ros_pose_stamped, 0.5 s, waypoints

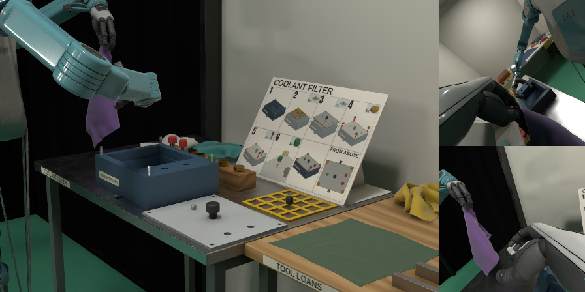R 406 -162 211, -18 86 -47, 96 25 9, 55, tips 15 12 125, 21 82 125, 4 82 125. L 457 50 350, -3 -25 -97, 12 96 -25, 0, tips 16 -41 123, 21 -55 125, 4 -56 124. Base. Camera -447 -1663 511, 60 76 -24, 79 -62 0
right_pose: {position: {x: 0.4062, y: -0.1618, z: 0.2113}, orientation: {x: -0.507, y: -0.692, z: -0.343, w: 0.382}}
right_gripper: {position: 0.0546}
right_thumb: {thumb_x: 0.0149, thumb_y: 0.0122, thumb_z: 0.1246}
right_index: {index_x: 0.0215, index_y: 0.0816, index_z: 0.1253}
right_middle: {middle_x: 0.0042, middle_y: 0.0820, middle_z: 0.1252}
left_pose: {position: {x: 0.4572, y: 0.0499, z: 0.3498}, orientation: {x: -0.064, y: -0.990, z: 0.128, w: 0.007}}
left_gripper: {position: 0.0000}
left_thumb: {thumb_x: 0.0162, thumb_y: -0.0407, thumb_z: 0.1234}
left_index: {index_x: 0.0213, index_y: -0.0549, index_z: 0.1251}
left_middle: {middle_x: 0.0036, middle_y: -0.0564, middle_z: 0.1240}
base: {forward: 0.0000, left: 0.0000, turn_left: 0.000}

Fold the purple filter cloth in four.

right_pose: {position: {x: 0.4060, y: -0.1617, z: 0.2114}, orientation: {x: -0.507, y: -0.692, z: -0.343, w: 0.382}}
right_gripper: {position: 0.0550}
right_thumb: {thumb_x: 0.0150, thumb_y: 0.0123, thumb_z: 0.1245}
right_index: {index_x: 0.0214, index_y: 0.0815, index_z: 0.1253}
right_middle: {middle_x: 0.0042, middle_y: 0.0818, middle_z: 0.1251}
left_pose: {position: {x: 0.4498, y: 0.0502, z: 0.3485}, orientation: {x: -0.210, y: -0.973, z: 0.095, w: 0.014}}
left_thumb: {thumb_x: 0.0169, thumb_y: -0.0536, thumb_z: 0.1185}
left_index: {index_x: 0.0203, index_y: -0.0446, index_z: 0.1210}
left_middle: {middle_x: 0.0040, middle_y: -0.0546, middle_z: 0.1230}
base: {forward: 0.0002, left: 0.0000, turn_left: 0.000}
